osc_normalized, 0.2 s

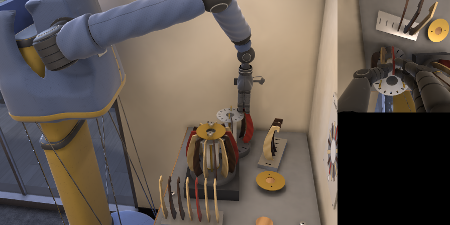R 726 129 231, -2 -6 -100, -11 -99 6, 0, tips 0 -11 176, 15 10 178, -15 10 177. Base. Camera 677 -1302 1071, -19 84 -51, 98 16 -10

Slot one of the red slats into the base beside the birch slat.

[0.005, -0.001, -0.023, 0.000, 0.000, 0.000, 0.99, 0.000, 0.000, 0.000, 0.000, 0.000, 0.000, 0.000, 0.000, 0.000, 0.000, 0.000, 0.000]
